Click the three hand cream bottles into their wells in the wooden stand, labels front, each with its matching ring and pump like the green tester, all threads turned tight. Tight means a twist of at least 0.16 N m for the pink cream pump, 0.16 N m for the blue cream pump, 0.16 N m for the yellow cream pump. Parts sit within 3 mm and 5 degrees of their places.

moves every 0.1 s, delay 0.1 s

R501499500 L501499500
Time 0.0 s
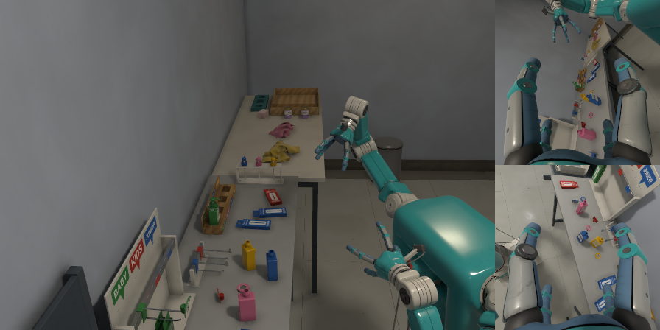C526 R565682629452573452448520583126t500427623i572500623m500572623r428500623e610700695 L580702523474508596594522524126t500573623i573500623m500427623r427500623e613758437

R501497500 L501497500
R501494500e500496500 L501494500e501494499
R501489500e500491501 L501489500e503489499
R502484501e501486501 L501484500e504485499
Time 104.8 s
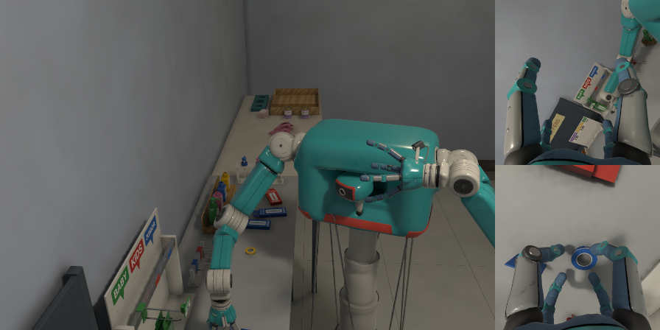C526 R470779523500600500415500553054t500467623i534500623m500534623r466500623e476719595 L571637514408508539540522589126t500573623i573500623m500427623r427500623e664690491

R494499501
R496501501
R496502501
R497502501
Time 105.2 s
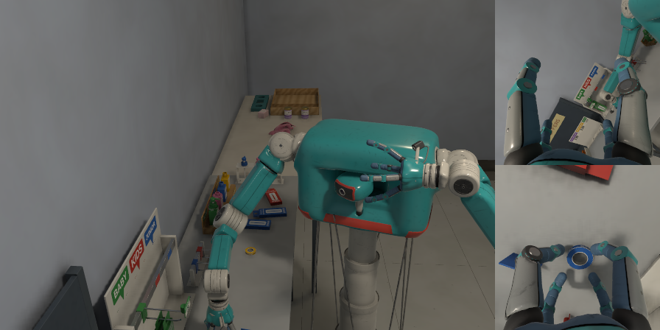C526 R468780523500600500415500553054t500467623i534500623m500534623r466500623e475719594 L571637514408508539540522589126t500573623i573500623m500427623r427500623e664690491

R498503501
R499504501
R500504501
R501504501
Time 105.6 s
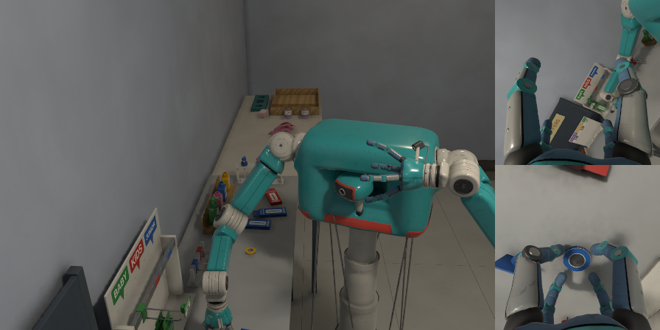C526 R467782523500600500415500553054t500467623i534500623m500534623r466500623e476719594 L571637514408508539540522589126t500573623i573500623m500427623r427500623e664690491

R501505500
R500505500
R500504501
R500499501
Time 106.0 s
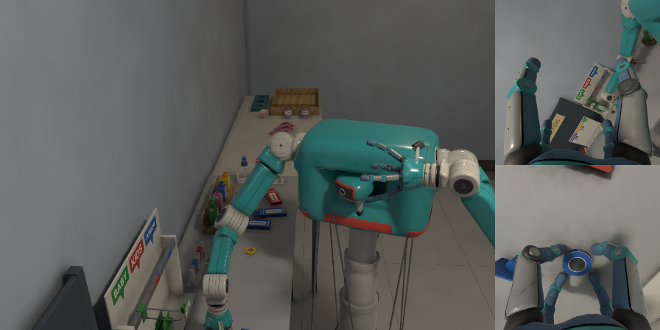C526 R467784523500600500415500553054t500467623i534500623m500534623r466500623e476719594 L571637514408508539540522589126t500573623i573500623m500427623r427500623e664690491

Rt500499501r500500501
hold
hold
hold
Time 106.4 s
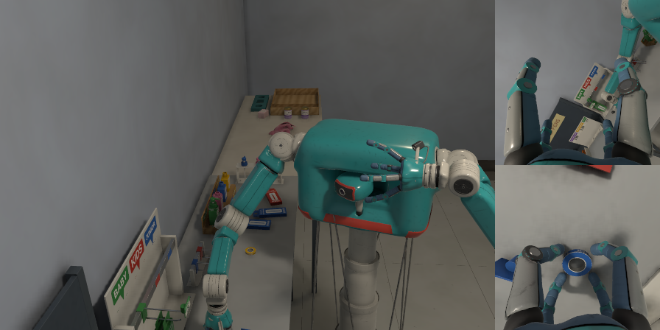C526 R467784523500600500415500553055t500466623i534500623m500534623r466500623e476719594 L571637514408508539540522589126t500573623i573500623m500427623r427500623e664690491

R500499501
Rt500503499i498500500m500498500r502500500
Rt500512499i490500500m500490500r511500500
R500498501t500513500i489500501m500489501r512500500
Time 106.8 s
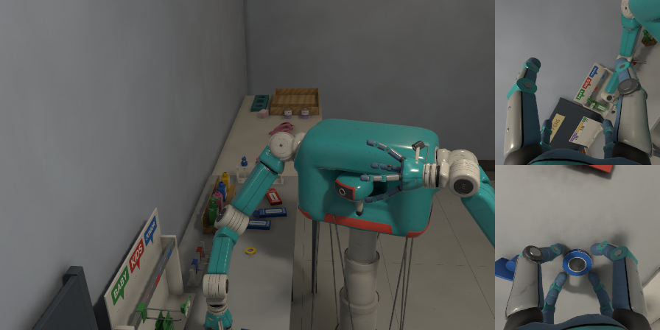C526 R467784523500600500415500553053t500467623i533500623m500533623r467500623e476719594 L571637514408508539540522589126t500573623i573500623m500427623r427500623e664690491

Rt500512500i489500500m500489500r512500500
Rt500505500i491500500m500491500r508500500
Rt500502498i496500498m500494497r505500498
Rm500495497
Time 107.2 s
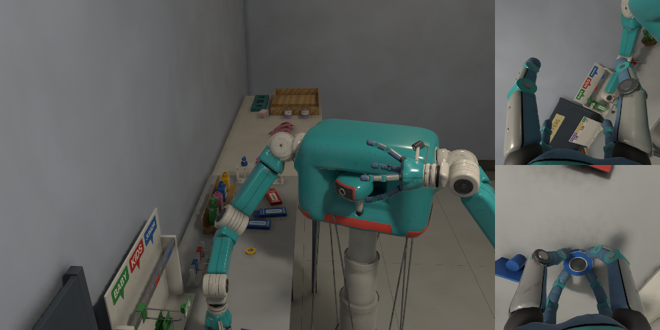C526 R467783523500600500415500553037t500476624i525500624m500527625r475500625e476719594 L571637514408508539540522589126t500573623i573500623m500427623r427500623e664690491

Ri497500497
Ri497500498r504500498
hold
hold
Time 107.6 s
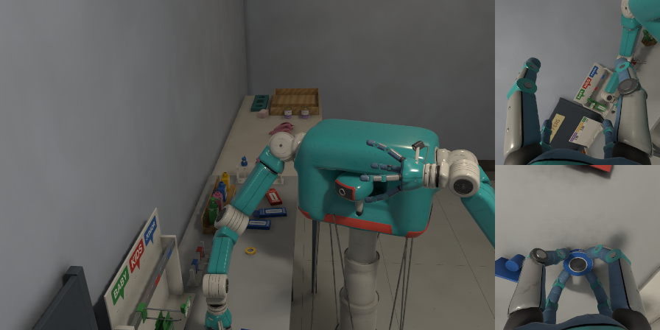C526 R467784523500600500415500553038t500475623i526500623m500527623r475500623e476719594 L571637514408508539540522589126t500573623i573500623m500427623r427500623e664690491

hold
R500486501499500500500
R500472501497499502500
R499466503489496508500
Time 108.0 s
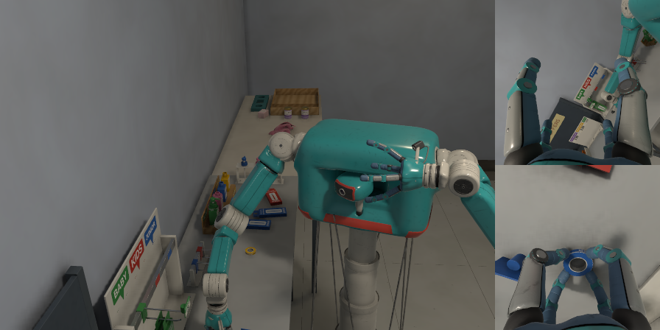C526 R467780523500600499415500553038t500475623i526500623m500527623r474500623e475719596 L571637514408508539540522589126t500573623i573500623m500427623r427500623e664690491

R498465506481493515500
R498464510477491520500
R496463512476490522500
R493458516478488524500
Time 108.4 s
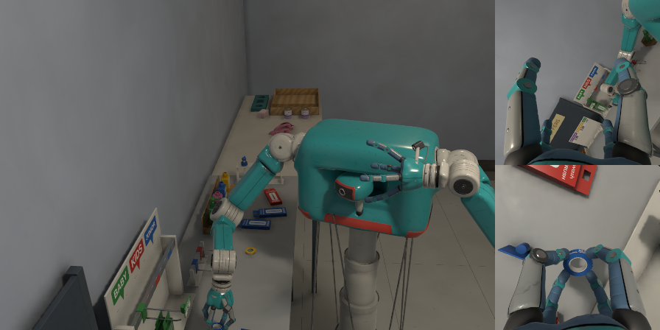C526 R466765525479593470411494545038t500475623i526500623m500527623r474500623e470720616 L571637514408508539540522589126t500573623i573500623m500427623r427500623e664690491

R489453520482487525500e486485551
R486450525490487523500e481475542
R484452527498489520500e479470533
R486463522500492515500e484474524
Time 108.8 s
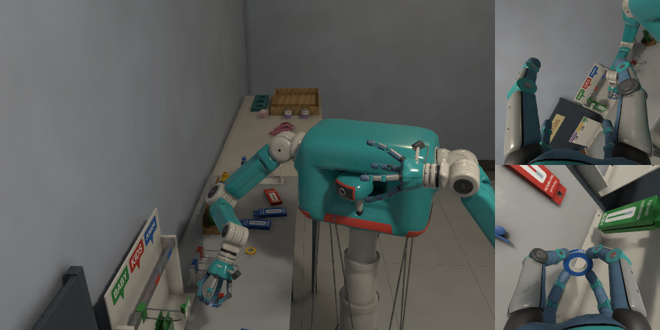C526 R459745534459573445409472531038t500475623i526500623m500526623r474500623e462711634 L571637514408508539540522589126t500573623i573500623m500427623r427500623e664691491

R490475515499496510500e491482518
R495487507
R499495502
R500498500500500500500
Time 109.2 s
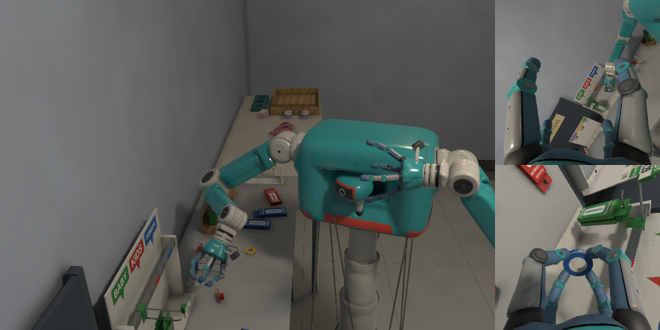C526 R455736539453567442412461526038t500475623i526500623m500526623r474500623e460706638 L571637514408508539540522589126t500573623i573500623m500427623r427500623e664690491

hold
R500499501
hold
B498500500
